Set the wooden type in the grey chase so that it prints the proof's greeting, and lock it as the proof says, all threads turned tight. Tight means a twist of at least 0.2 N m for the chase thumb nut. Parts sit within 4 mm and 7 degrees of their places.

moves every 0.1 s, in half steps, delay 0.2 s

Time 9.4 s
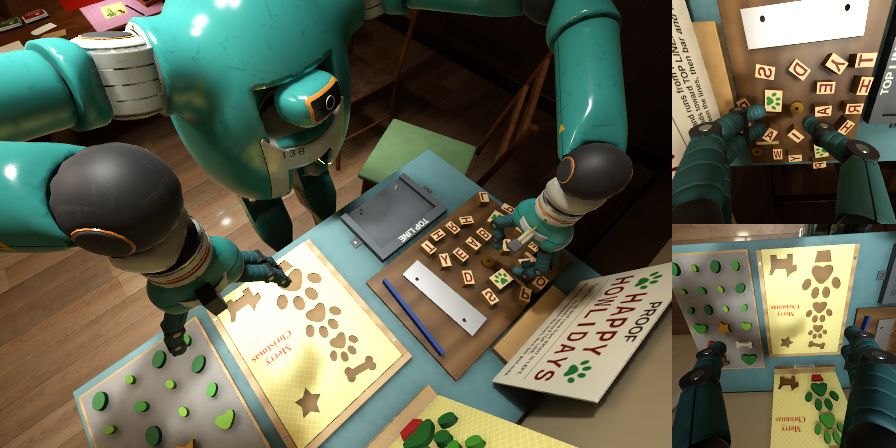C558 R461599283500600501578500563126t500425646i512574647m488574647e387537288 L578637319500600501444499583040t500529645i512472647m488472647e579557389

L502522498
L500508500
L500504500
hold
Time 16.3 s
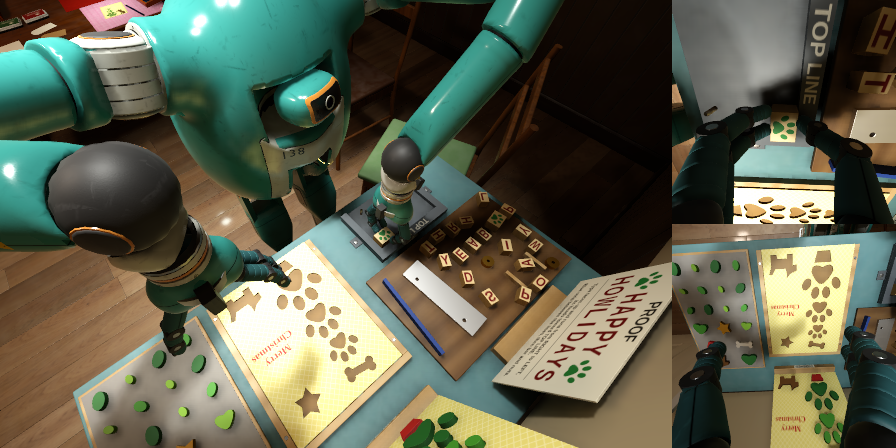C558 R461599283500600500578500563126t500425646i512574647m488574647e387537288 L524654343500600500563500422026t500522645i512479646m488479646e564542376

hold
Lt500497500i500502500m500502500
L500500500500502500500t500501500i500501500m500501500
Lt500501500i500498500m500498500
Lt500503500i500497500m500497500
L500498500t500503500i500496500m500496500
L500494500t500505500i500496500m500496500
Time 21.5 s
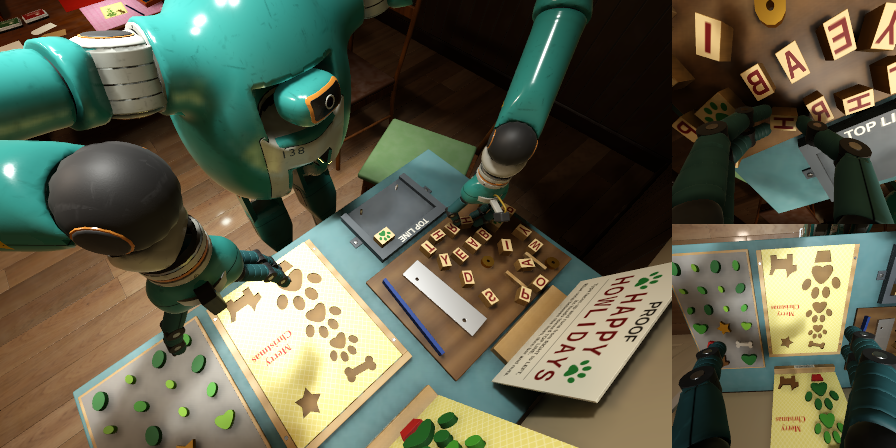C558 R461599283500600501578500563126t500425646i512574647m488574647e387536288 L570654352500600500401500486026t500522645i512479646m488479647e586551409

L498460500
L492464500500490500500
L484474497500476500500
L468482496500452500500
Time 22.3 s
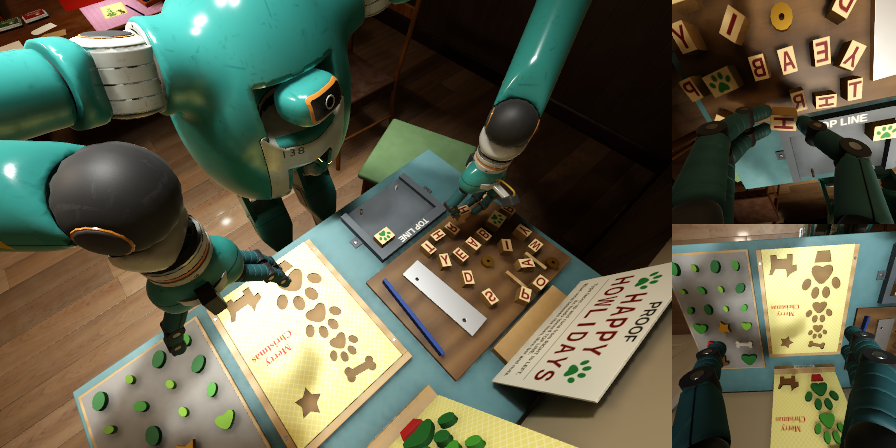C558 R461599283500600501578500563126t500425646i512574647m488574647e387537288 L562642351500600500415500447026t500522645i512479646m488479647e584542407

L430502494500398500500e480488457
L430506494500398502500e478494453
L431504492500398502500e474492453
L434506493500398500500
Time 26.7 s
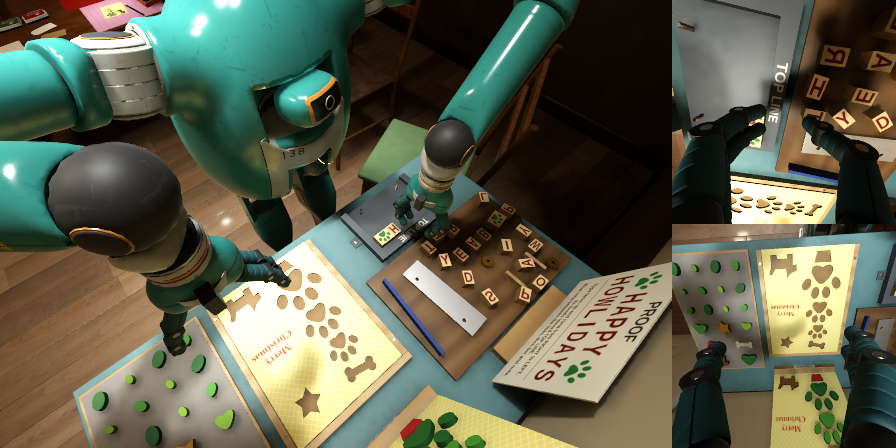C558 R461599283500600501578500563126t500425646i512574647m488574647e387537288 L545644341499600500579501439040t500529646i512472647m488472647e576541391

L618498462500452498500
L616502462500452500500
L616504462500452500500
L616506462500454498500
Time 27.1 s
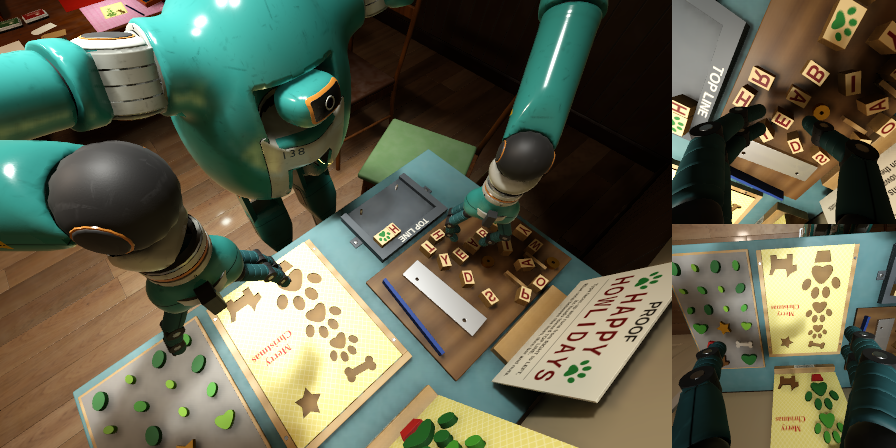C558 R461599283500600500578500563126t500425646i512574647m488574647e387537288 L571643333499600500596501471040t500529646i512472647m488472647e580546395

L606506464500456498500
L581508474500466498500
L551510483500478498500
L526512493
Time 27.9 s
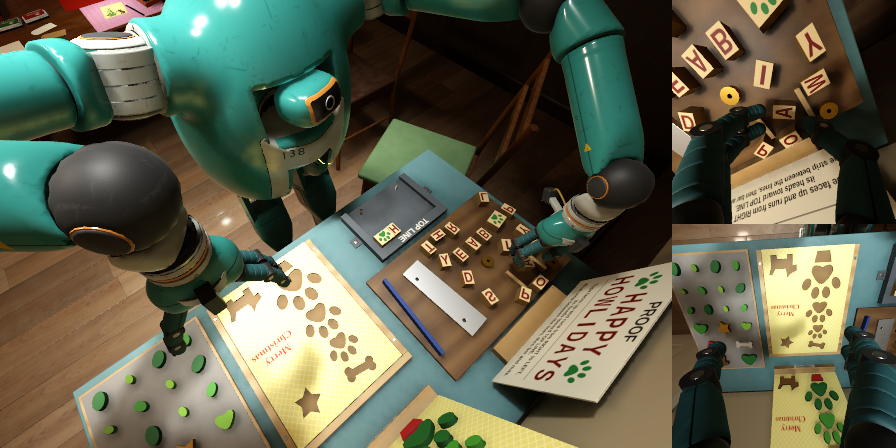C558 R461599283500600500578500563126t500425646i512574647m488574647e387537288 L596647325499600500600501507040t500529646i512472647m488472647e579558390

hold
hold
L498508500500508500500t500498499i500502499m500502499
L496518502500516500500t500494499i500505499m500505499
L496524502500514500500t500499500i500501500m500502500
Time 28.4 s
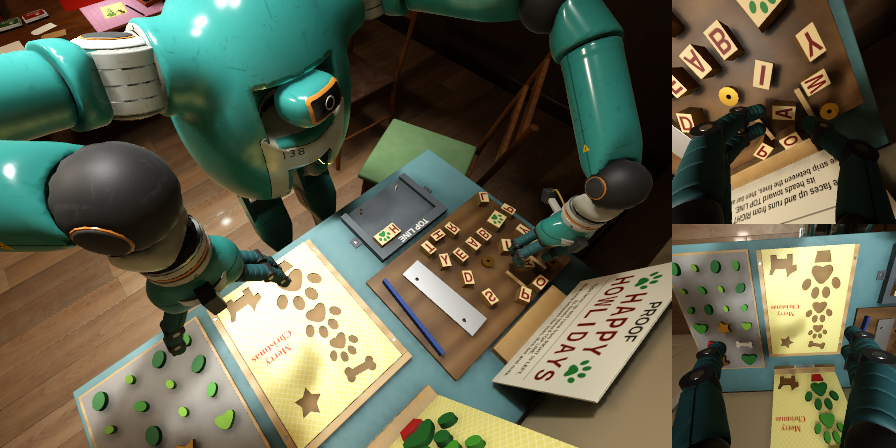C558 R461599283500600500578500563126t500425646i512574647m488574647e387537288 L596647325500600500600500506040t500529646i512472647m488472647e579558390

L498522500t500496500i500503500m500503500
L500516500t500501501i500499501m500500501
L500510500500498500500
L502506500500490500500i500499500m500499500
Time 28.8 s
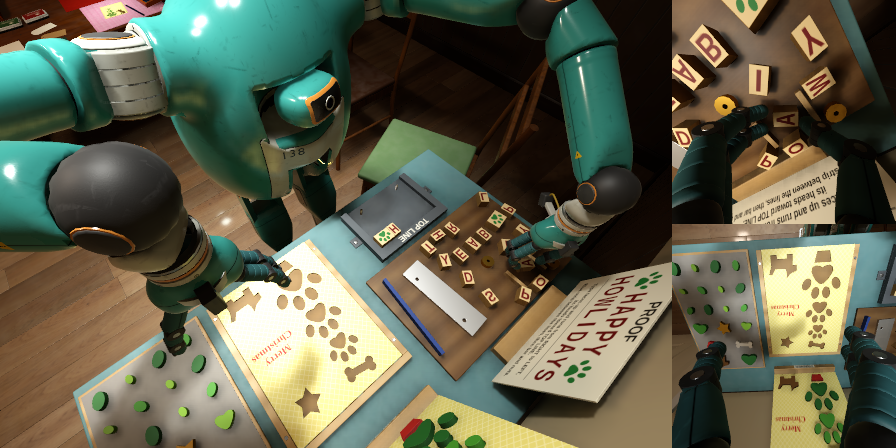C558 R461599283500600501578500563126t500425646i512574647m488574647e387537288 L596652325500600500600500498032t500525645i512476646m488475646e579561389

L502504500500482500500t500496500i500505500m500505500
L500502500500486500500t500494500m500506500
Li500505500
L500500500t500499500i500506500m500501500
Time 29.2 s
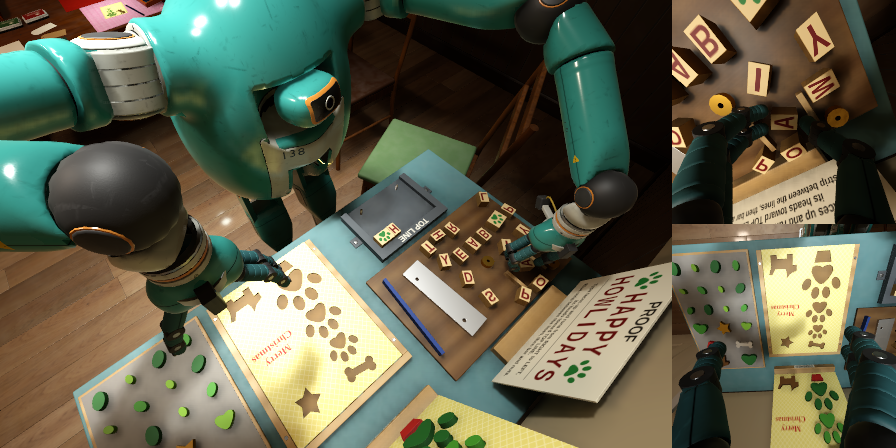C558 R461599283500600500578500563126t500425646i512574647m488574647e387537288 L596653325500600500600500506030t500524646i512477647m488477647e579562389

Lt500496499i500502499m500503499
Lt500493497i500504498m500506498
Lm500505498
Lt500493498i500505499m500506499
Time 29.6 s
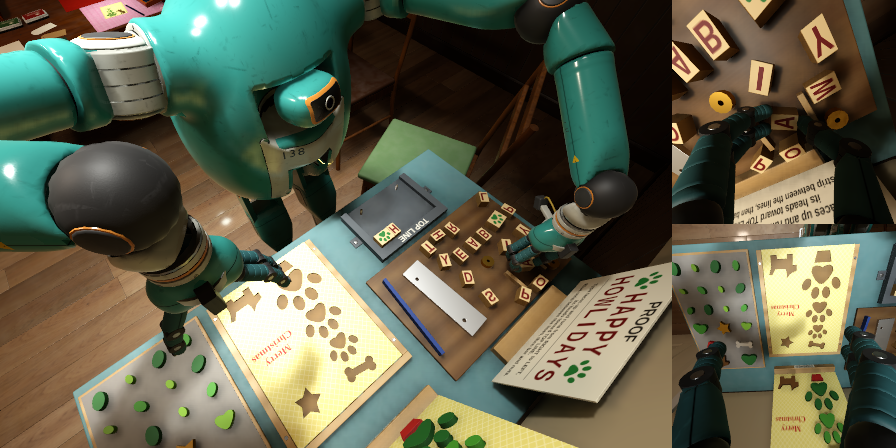C558 R461599283500600501578500563126t500425646i512574647m488574647e387537288 L596653325500600500600500507027t500523646i512479647m488479647e579561389

hold
L500498500
L500488500
L500476500
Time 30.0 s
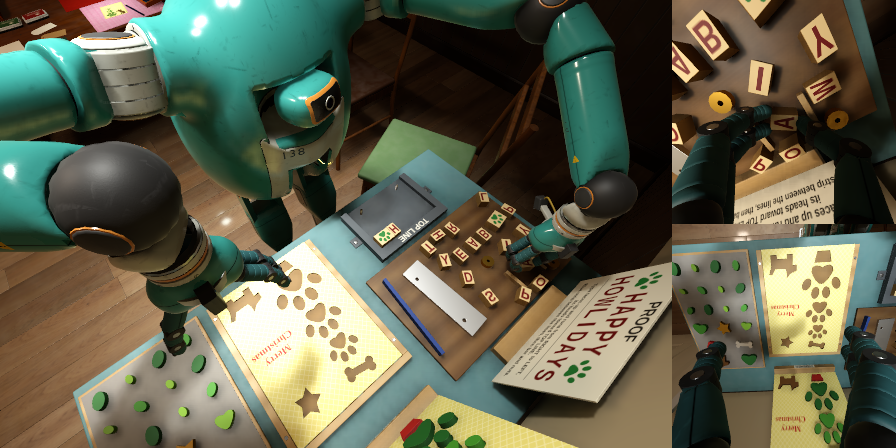C558 R461599283500600501578500563126t500425646i512574647m488574647e387537288 L596653325500600500600500507026t500522645i512479647m488479647e579562389

L500466500
L500462500500502500500
L494468502500510500500
L486478505500524500500e500476508
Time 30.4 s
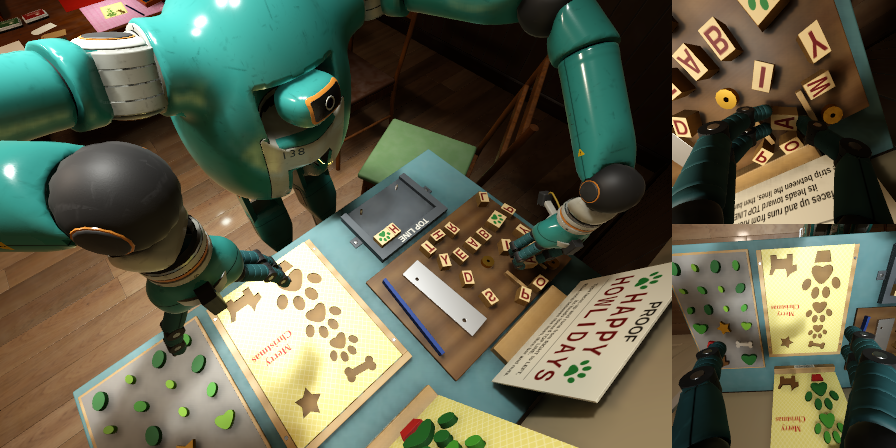C558 R461599283500600500578500563126t500425646i512574647m488574647e387537288 L596648325500600500600500507026t500522646i512479647m488479647e579557390

L474486509500548500500e503478512
L463490514500570500500e505482518
L453492518500588500500e507482524
L445490521500600502500
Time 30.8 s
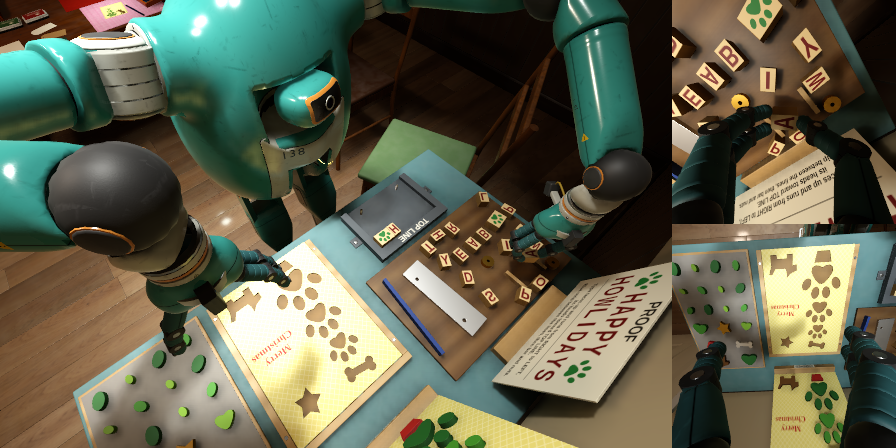C558 R461599283500600501578500563126t500425646i512574647m488574647e387537288 L593643326500600500599500487026t500522646i512479647m488479647e580554392

L441494523500604502500
L443494523500606500500
L443496523500604500500
L441498523500604502500
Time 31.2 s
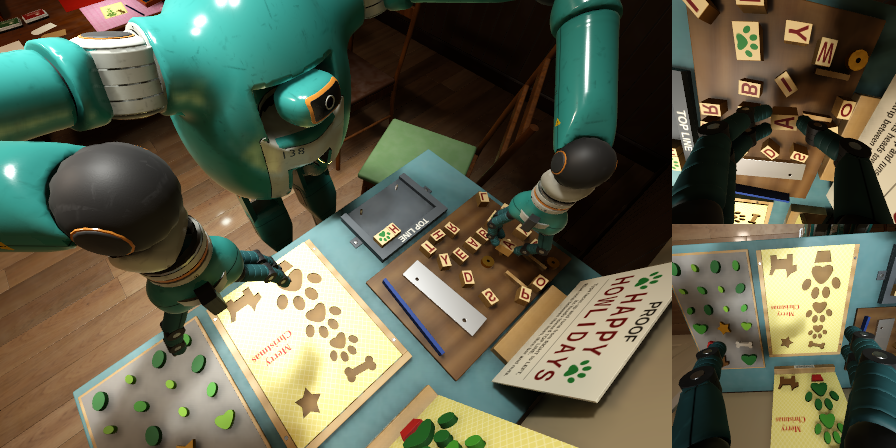C558 R461599283500600501578500563126t500425646i512574647m488574647e387537288 L580642331500600500558500419026t500522646i512479647m488479647e582550398

L443498523500604502500e502492508
L443500523500606502500e500492504
L443500523500606500500e500496504
L443502523500606500500e500500502
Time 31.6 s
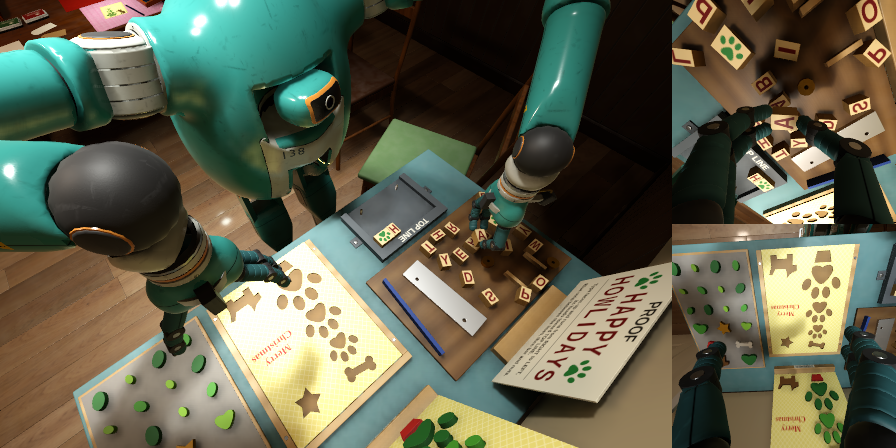C558 R461599283500600501578500563126t500425646i512574647m488574647e387537288 L567641336500600500483500401026t500522646i512479647m488479647e583548400

L443504523500604502500e500500498
L441504523500606502500
L443504521500606500500
L443504523500606500500
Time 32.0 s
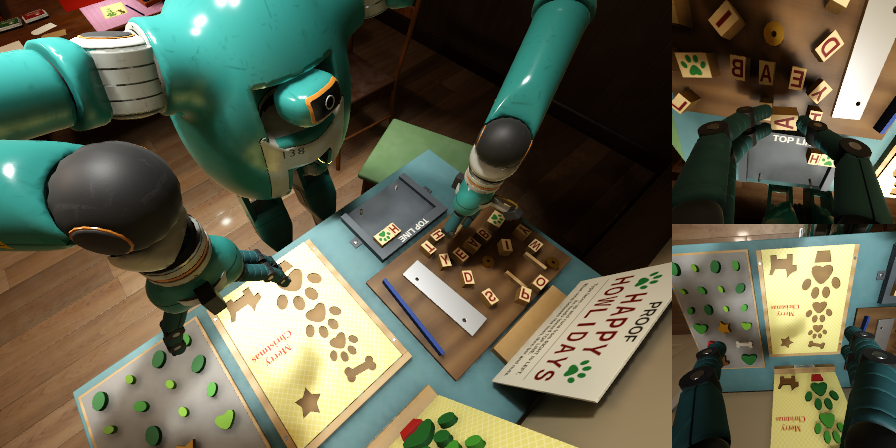C558 R461599283500600501578500563126t500425646i512574647m488574647e387537288 L555642341500600500418500443026t500522646i512479647m488479647e583548400

L443506523500604502500e493500486
L441506523500604502500e491498482
L443506521498602500500e491500480
L447506521498596502500e491502480
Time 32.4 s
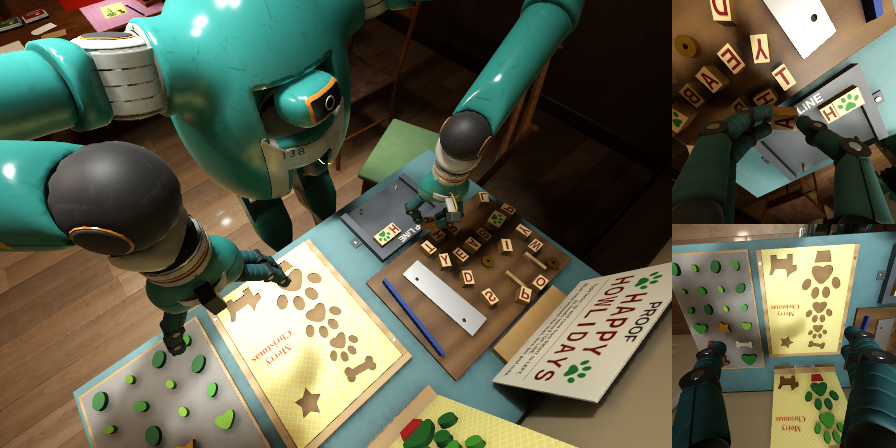C558 R461599283500600500578500563126t500425646i512574647m488574647e387537288 L542643346500600500402500519026t500522646i512479647m488479647e581549397

L461506516500574502500e491502484
L476508509500546500500
L488510505500522500500
L496514502
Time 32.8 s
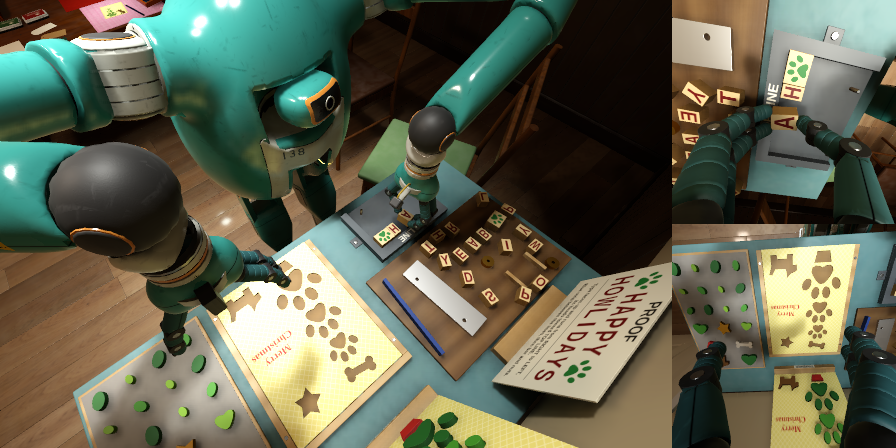C558 R461599283500600500578500563126t500425646i512574647m488574647e387536288 L532644350500600500432500573026t500522646i512479647m488479647e579549394

L500508500
L502504500500500500500
hold
hold
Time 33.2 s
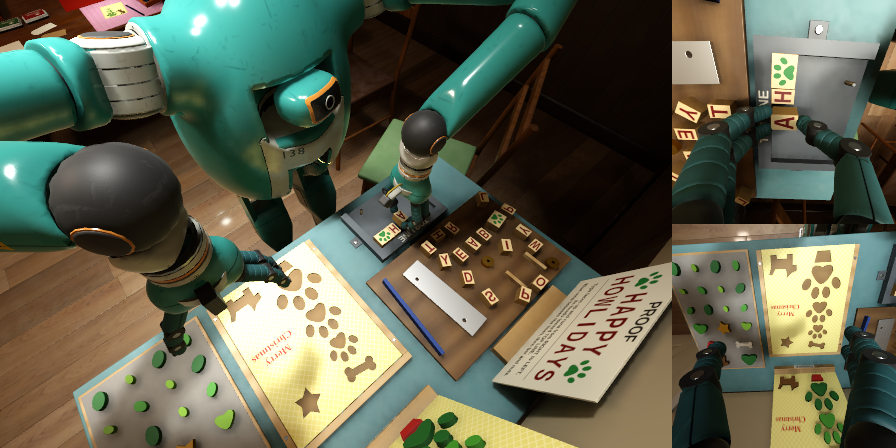C558 R461599283500600501578500563126t500425646i512574647m488574647e387537288 L532646351500600500436500577026t500522646i512479647m488479647e579550393

L500500500
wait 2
L500506500
L500514502
L500522502
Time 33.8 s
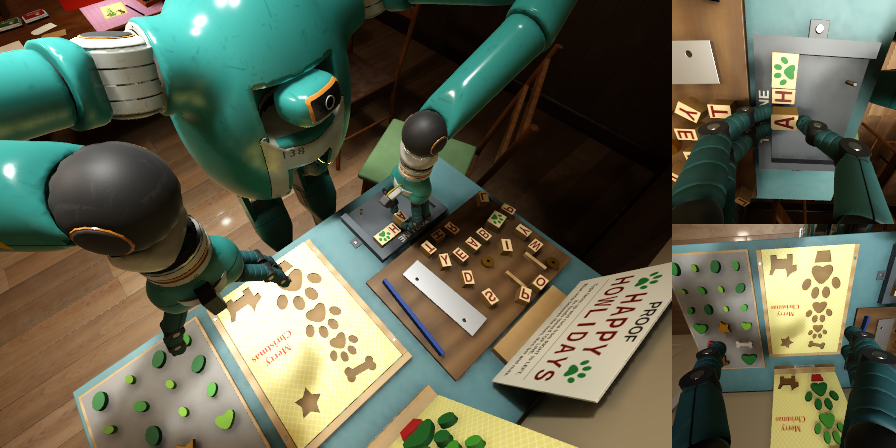C558 R461599283500600501578500563126t500425646i512574647m488574647e387537288 L532647351500600500437500577026t500522646i512479647m488479647e580550393

L500524500
L500522500
L500516498
L498512496
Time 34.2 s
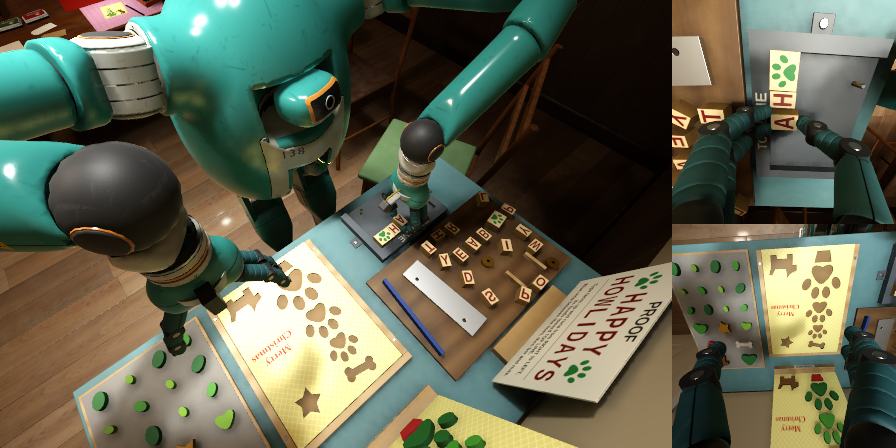C558 R461599283500600501578500563126t500425646i512574647m488574647e387537288 L532652351500600500437500577026t500522646i512479647m488479647e580554392

L498508494
L498504496
L498502498
hold
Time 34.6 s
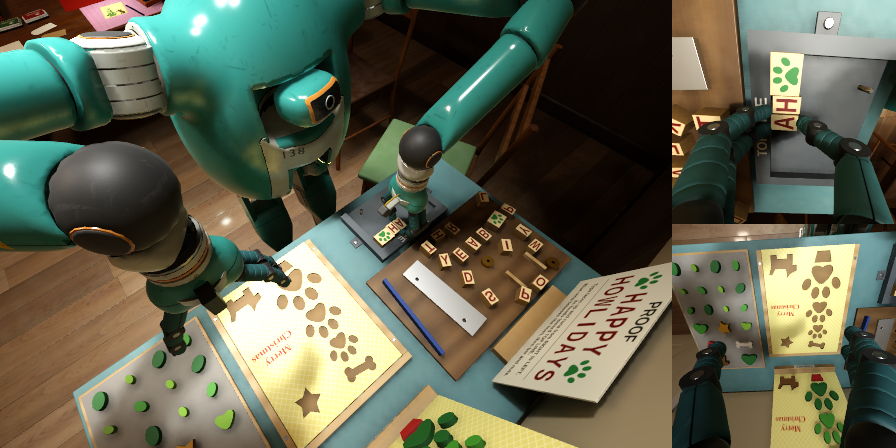C558 R461599283500600501578500563126t500425646i512574647m488574647e387537288 L532654350500600500437500577026t500522646i512479647m488479647e579556391

hold
hold
L500500498500502500500t500495499i500503499m500505498
Lt500498500i500501500m500502500
Lt500501500i500499500m500499500
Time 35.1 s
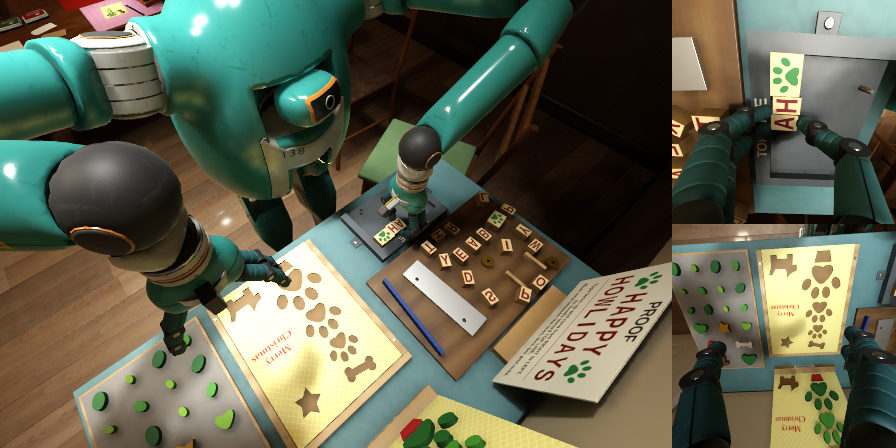C558 R461599283500600500578500563126t500425646i512574647m488574647e387537288 L532654350500600500437500578026t500522646i512479647m488479647e579556390

Lt500502500i500498500m500497500
L498498500t500503500i500496500m500496500
L500494500t500504500i500495500m500496500
L500480500t500505500i500494500m500494500
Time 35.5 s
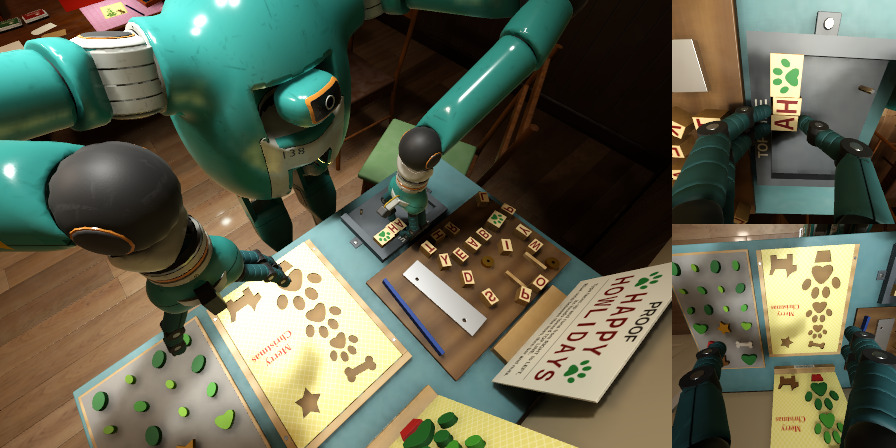C558 R461599283500600501578500563126t500425646i512574647m488574647e387537288 L531654350500600500437500578031t500525646i512477647m488477647e579556390

L502468500m500496499
L512468493500498500500t500502499
L525474483500496500500i500500499
L548480465500490500500
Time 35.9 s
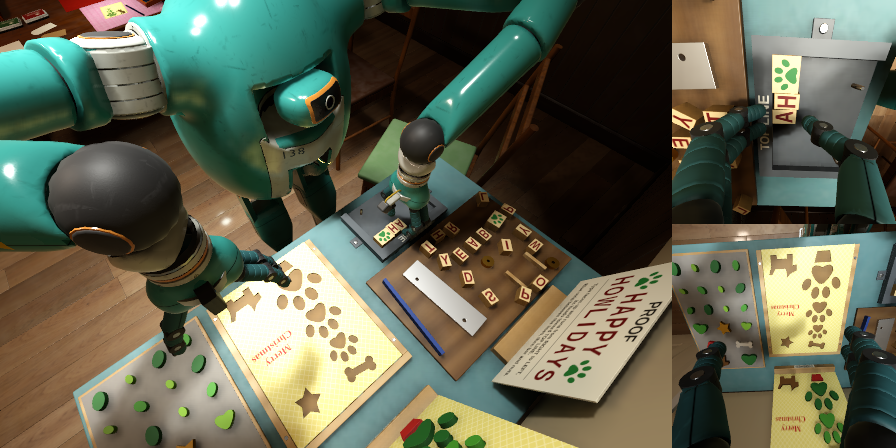C558 R461599283500600500578500563126t500425646i512574647m488574647e387537288 L532648349500600500437500578040t500529646i512472647m488472647e579552392

L569484450500486500500
L587490439500482500500e502500506
L599492431500480498500e500504496
L602494427500480498500e497514488
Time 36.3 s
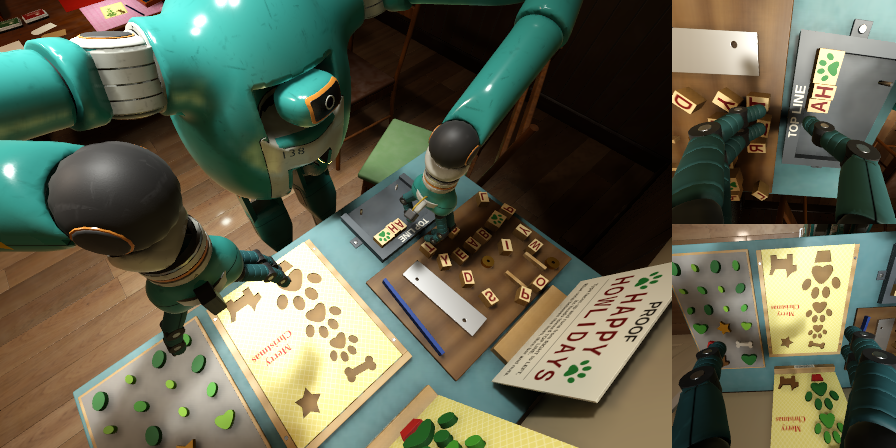C558 R461599283500600500578500563126t500425646i512574647m488574647e387537288 L546645339500600500429500571040t500529645i512472646m488472647e581551395

L600500429500480500500e495526480
L602498427500478500500e489528473
L602504429500478498500
L595506435500482498500
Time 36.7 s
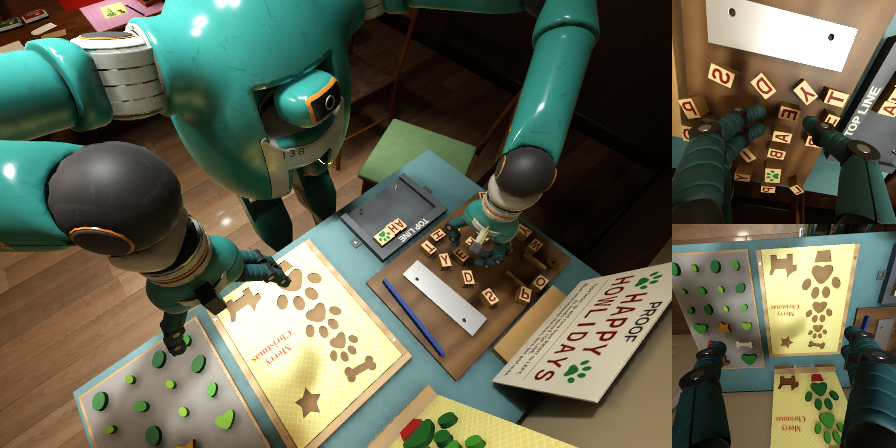C558 R461599283500600500578500563126t500425646i512574647m488574647e387537288 L566643325500600500421500561040t500529645i512472646m488471647e580554392

L587506439500484498500
L569506450498486498500
L550508465498488498500
L531512480
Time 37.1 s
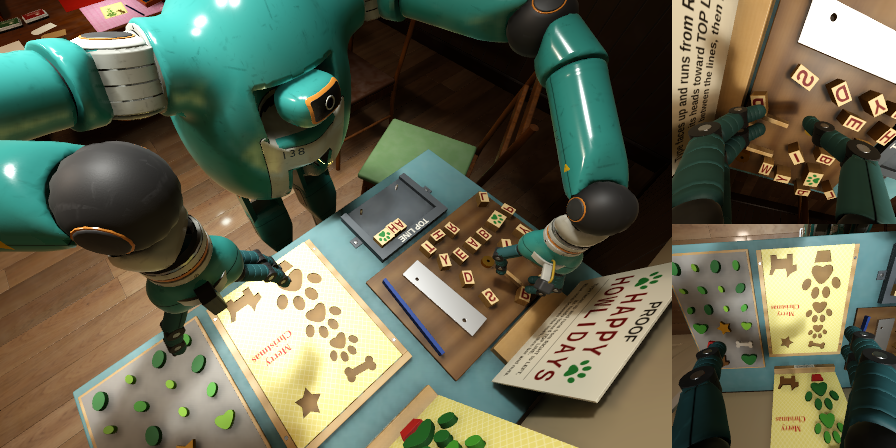C558 R461599283500600500578500563126t500425646i512574647m488574647e387537288 L585644312499600501413499550040t500529645i512472646m488471647e575563383

L514514491
L504510498
L500506500
hold
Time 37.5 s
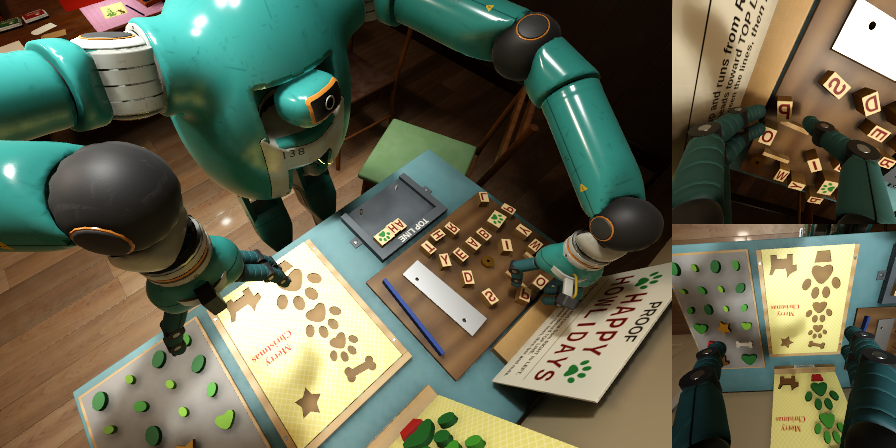C558 R461599283500600500578500563126t500425646i512574647m488574647e387537288 L591647308500600500411500546040t500529645i512472646m488471647e570570377

hold
hold
L498504500500498500500t500496500i500504500m500505500
L494508500
L496512502t500496500i500504500m500505500
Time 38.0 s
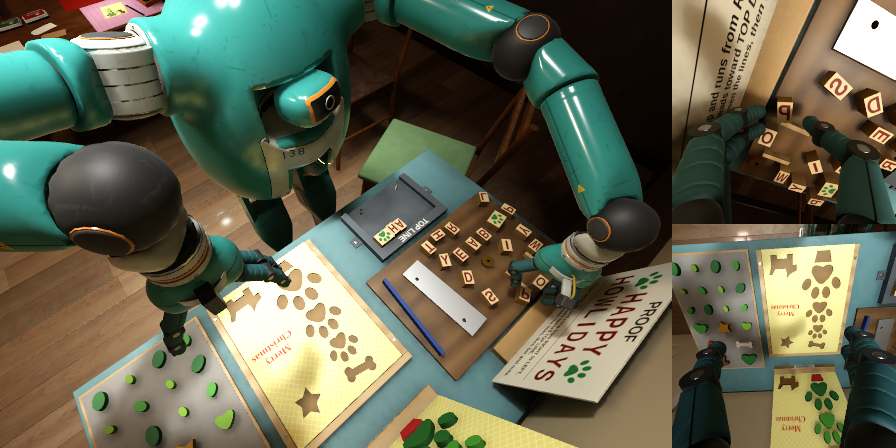C558 R461599283500600501578500563126t500425646i512574647m488574647e387537288 L591648308500600500411500546039t500529645i512473646m488472647e570570377

L498512502t500496500i500504500m500504500
L500516500i500502500
L500520498i500502500
L500516500500498500500t500498500m500502500
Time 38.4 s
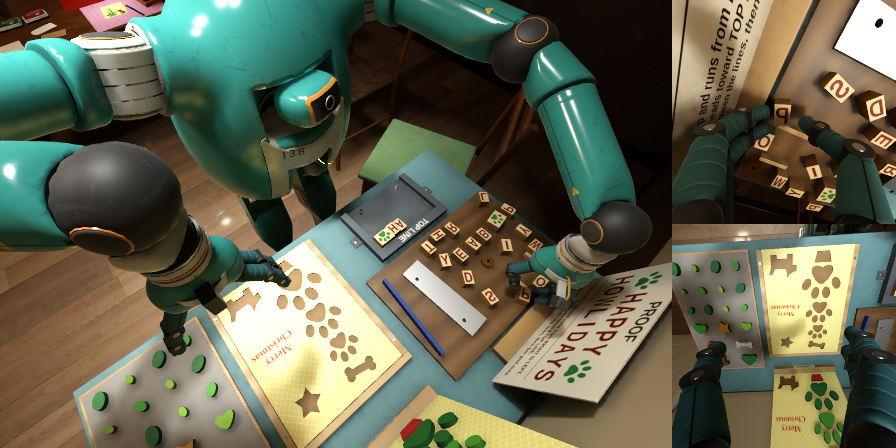C558 R461599283500600501578500563126t500425646i512574647m488574647e387537288 L590650308500600500411500545030t500524645i512477646m488477647e570571377

L500510500t500498500i500502500m500503500
L502506500t500496500i500504500m500505500
Lt500496500m500505500
Lt500496500i500504500m500505500
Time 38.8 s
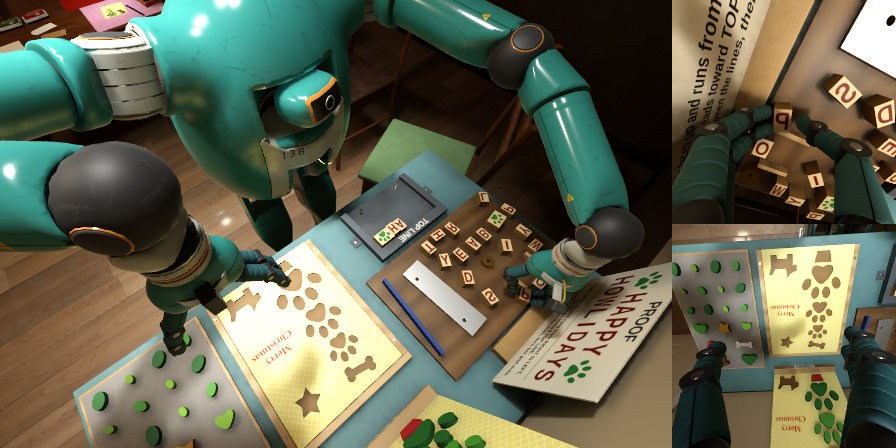C558 R461599283500600500578500563126t500425646i512574647m488574647e387537288 L590653308500600500410500545025t500522645i512479646m488480647e569573376

L500500498t500496500i500504500m500505500
Lt500501500i500504500m500505500
Lt500499500i500499500m500501500
Lt500495498i500502499m500503498
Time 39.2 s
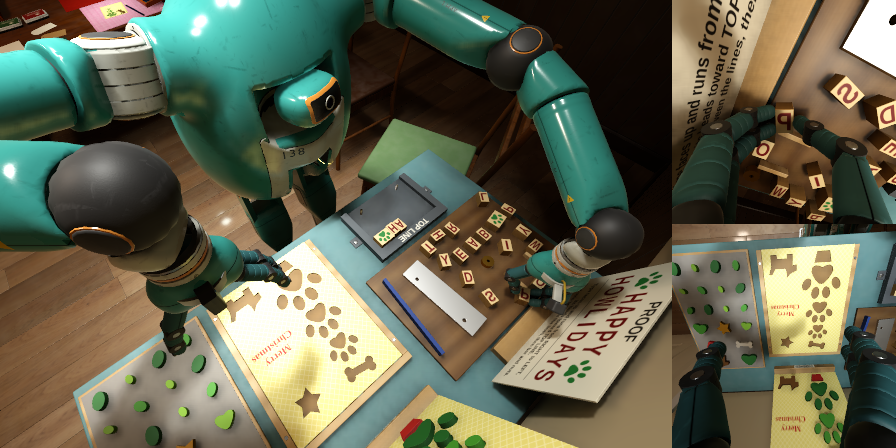C558 R461599283500600500578500563126t500425646i512574647m488574647e387537288 L590653308500600500410500545017t500519646i512483646m488485647e569574376

Lt500493498
L500498500i500504499m500504498
L502488500
L502476500
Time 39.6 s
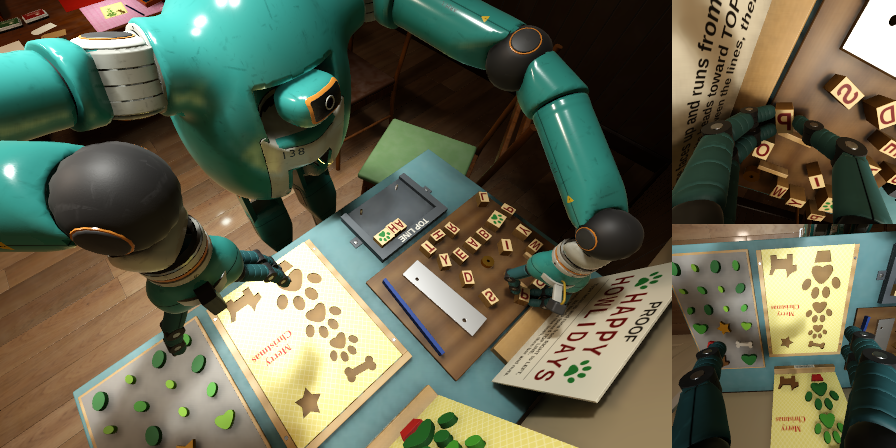C558 R461599283500600501578500563126t500425646i512574647m488574647e387537288 L590653308500600500411500545016t500517645i512483646m488485646e569574376

L500466500
L500462500
L498470502500492500500
L494486504500482500500
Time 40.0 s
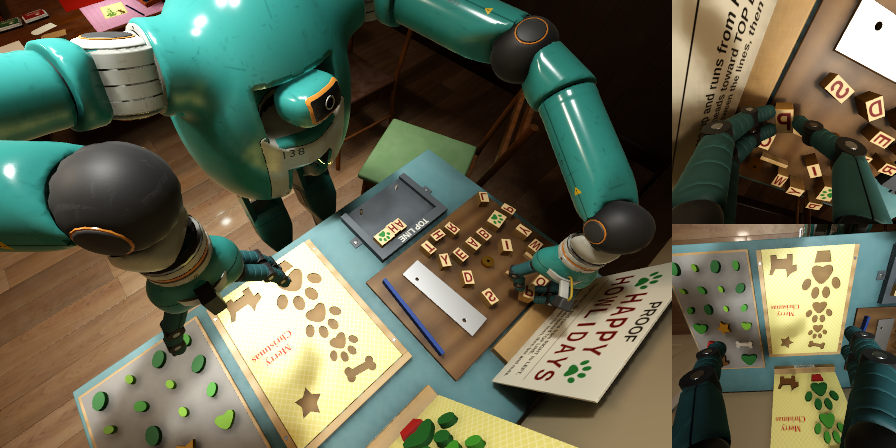C558 R461599283500600500578500563126t500425646i512574647m488574647e387537288 L590646308500600500411500545016t500517645i512483646m488485646e570569377

L488494509500462500500
L483498513500444500500
L479502517502430500500e511476515
L477506521502420500500e509476514
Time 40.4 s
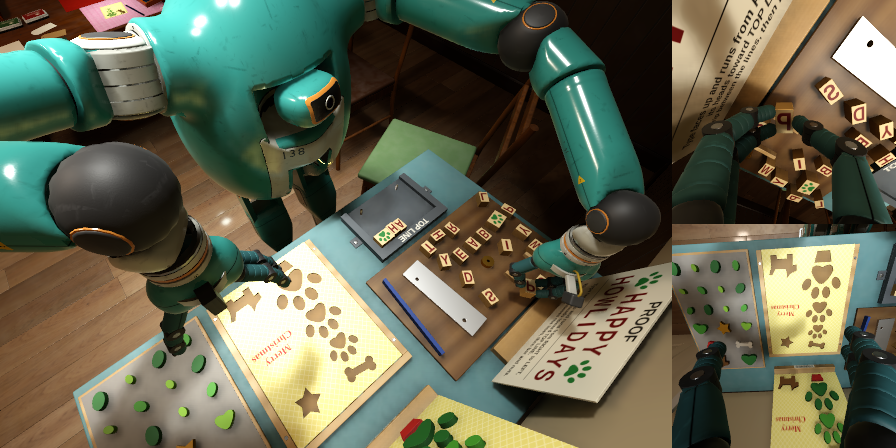C558 R461599283500600501578500563126t500425646i512574647m488574647e387537288 L588644309500600500402500519016t500517645i512483646m488485646e572566380

L475506519500418500500
L479506519500422500500
L483510515500442500500
L488508509500462500500
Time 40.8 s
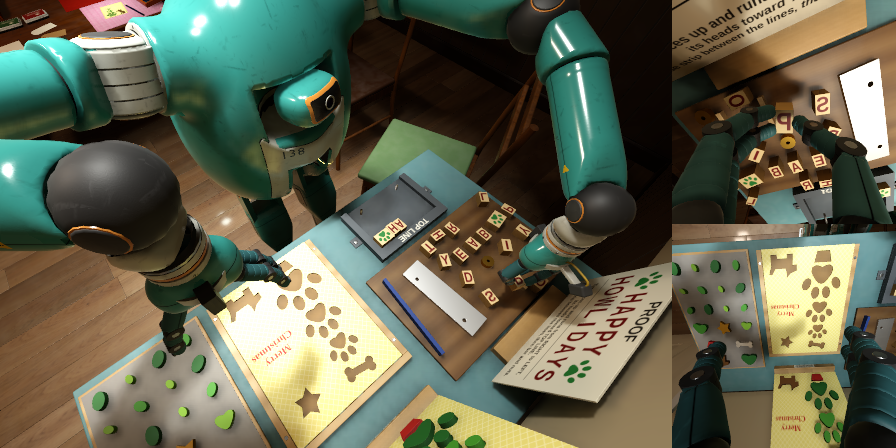C558 R461599283500600500578500563126t500425646i512574647m488574647e387537288 L583645313500600500405500468016t500517645i512483646m488485646e574562382

L494512502500480500500
L498520502
L500522502
L500522500
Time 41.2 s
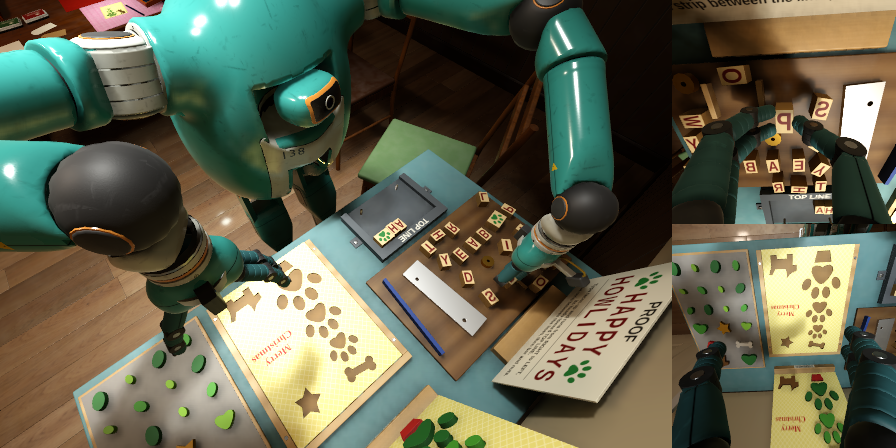C558 R461599283500600501578500563126t500425646i512574647m488574647e387537288 L581648315500600500417500445016t500517645i512483646m488485646e575561383

L500518500
L500514500
hold
L500504500
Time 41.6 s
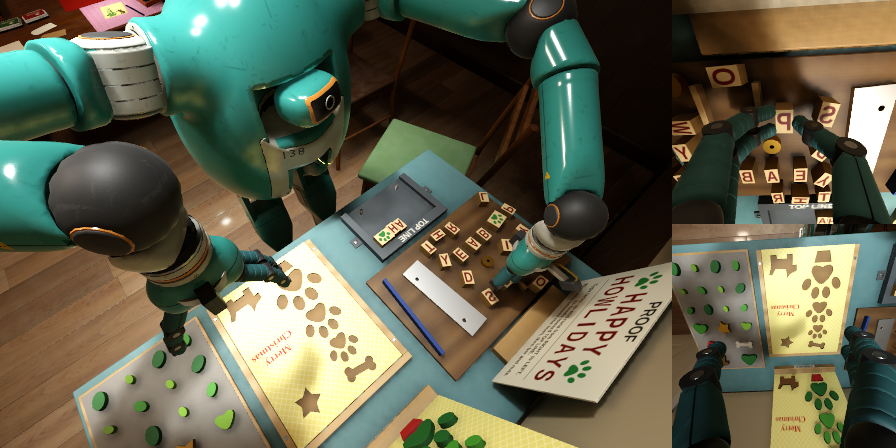C558 R461599283500600501578500563126t500425646i512574647m488574647e387537288 L581652315500600500416500445016t500517645i512483646m488485646e575564382

hold
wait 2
Lt500497499i500502499m500502499
L500500500500502500500t500501500i500501500m500501500
Lt500502500i500498500m500498500
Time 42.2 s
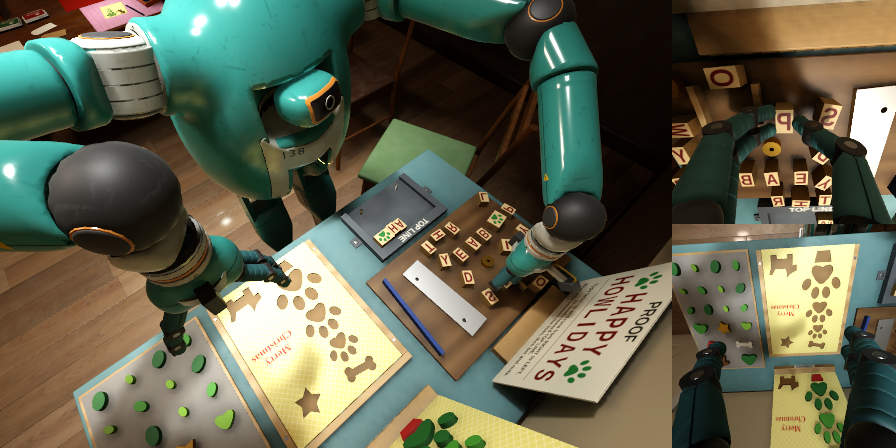C558 R461599283500600501578500563126t500425646i512574647m488574647e387537288 L581653315500600500416500445016t500517645i512483646m488485646e574565382

Lt500503500i500497500m500497500
L500498500i500497500m500497500
L500494500m500496500
L500480500t500501500
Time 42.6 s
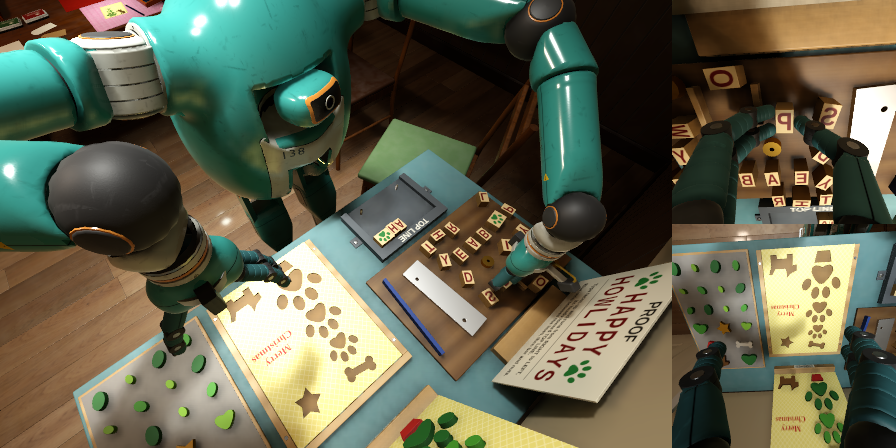C558 R461599283500600501578500563126t500425646i512574647m488574647e387537288 L581653315500600500416500446021t500520645i512481646m488483646e574565382

L500470500t500504500i500496500m500495500
L500476498500508500500t500508500i500492500m500492500
L500492500500522500500
L500496500500544500500
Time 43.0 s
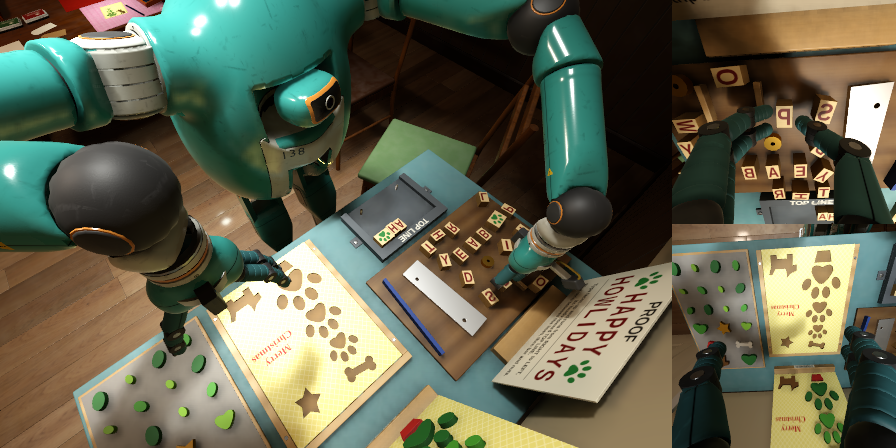C558 R461599283500600500578500563126t500425646i512574647m488574647e387537288 L582649315500600500415500447028t500523645i512478646m488478647e575562383

L500494500500566500500
L500494500500582500500
L500494500500592500500e502500502
L500494500500594500500
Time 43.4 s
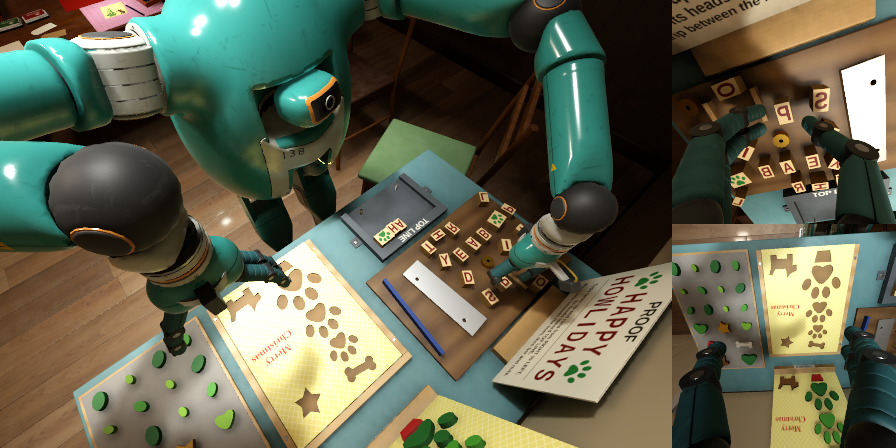C558 R461599283500600501578500563126t500425646i512574647m488574647e387537288 L581647315501600500401501483039t500529645i512472647m488472647e576562384

L500492500500596500500
L500494500500594500500
L500492500500590500500
L500494500500568500500
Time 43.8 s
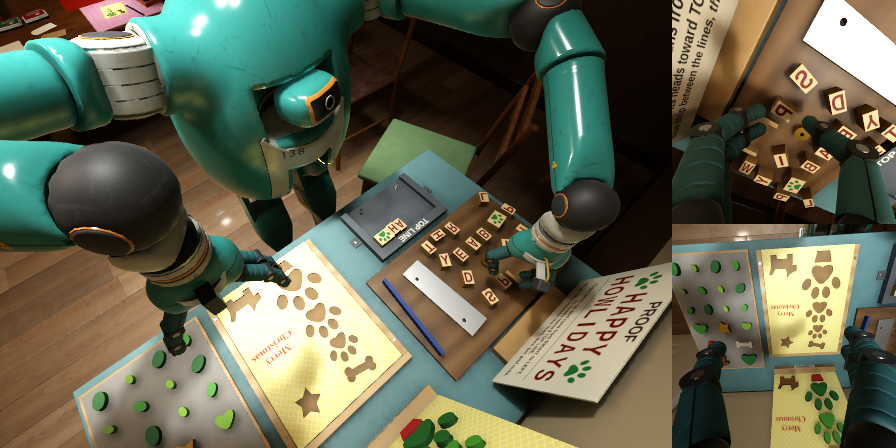C558 R461599283500600501578500563126t500425646i512574647m488574647e387537288 L581646315501600500410501543040t500529645i512472647m488472647e576563385

L500498500500544500500
L498506500500522502500
L498510500
L500508498
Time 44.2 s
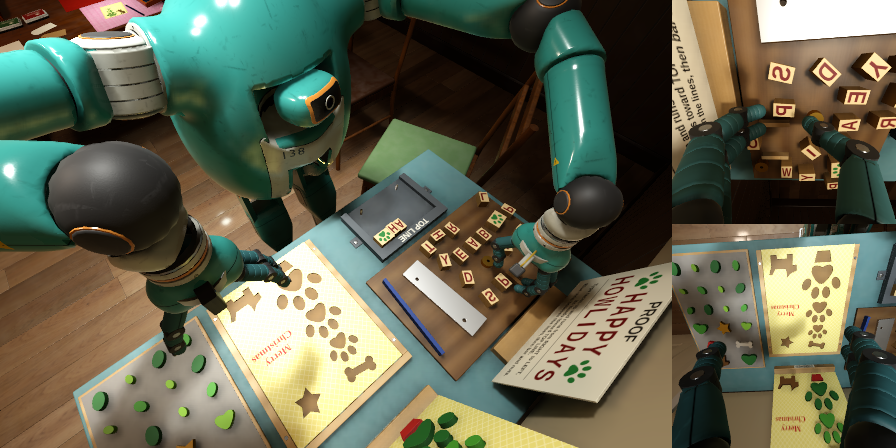C558 R461599283500600500578500563126t500425646i512574647m488574647e387537288 L581645315501600499445501583040t500529645i512472647m488472647e577564386

L500504498
L500502500
hold
hold
